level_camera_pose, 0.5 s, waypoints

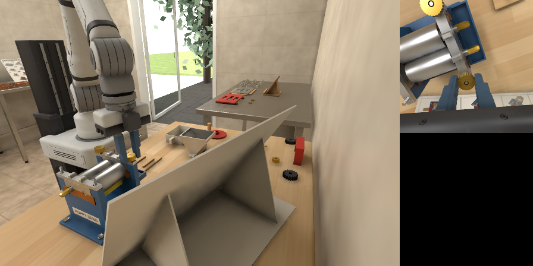R -174 246 446, 0 100 1, 67 -1 75, 24. Base. Camera 1245, -1 39 92, 100 2 0
R456562361500600501567499575024 B500500500

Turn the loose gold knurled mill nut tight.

R456562362500600501550499587039 B501500500
